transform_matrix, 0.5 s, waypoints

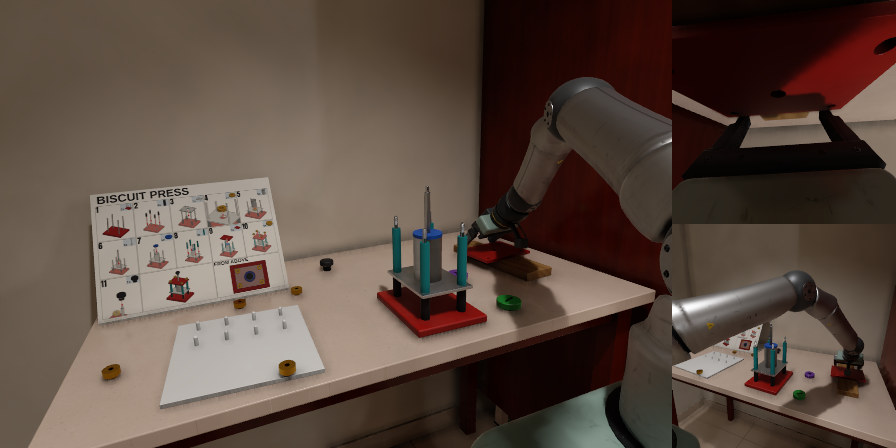R 770 -342 36, 71 3 -70, -5 100 -1, 100. Base. Camera -114 386 387, 92 -31 -24, -34 -94 -6
matrix: -0.703 -0.046 0.710 0.770 -0.037 0.999 0.028 -0.342 -0.711 -0.007 -0.704 0.036; gripper: 0.100
base: 0.000 0.000 0.000

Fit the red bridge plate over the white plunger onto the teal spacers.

matrix: -0.708 -0.046 0.705 0.695 -0.037 0.999 0.028 -0.344 -0.705 -0.006 -0.709 0.035
